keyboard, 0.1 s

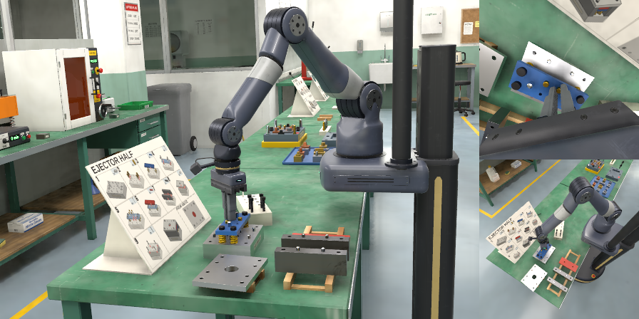R -47 443 1382, 0 100 0, -52 0 86, 10. Base. Camera 531, -1 21 98, 100 5 0

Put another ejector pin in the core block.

> z15
